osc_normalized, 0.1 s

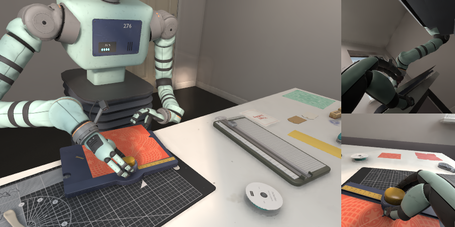R 500 -158 773, 22 64 -74, 97 -24 7, 38, tips 13 14 104, 17 64 105, 4 64 105. L 315 -29 757, 23 -87 -44, -11 42 -90, 50, tips 13 -8 104, 18 -70 106, 4 -70 105. Camera 911 -357 1143, -70 56 -43, 60 80 7

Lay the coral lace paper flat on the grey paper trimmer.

[0.000, 0.000, 0.000, 0.000, 0.000, 0.000, 0.42, 0.000, 0.000, 0.000, 0.000, 0.000, 0.000, 0.000, 0.000, 0.000, 0.001, -0.002, -0.001, 0.000, 0.000, 0.000, -0.23, 0.000, 0.000, 0.000, 0.000, 0.000, 0.000, 0.000, 0.000, 0.000]
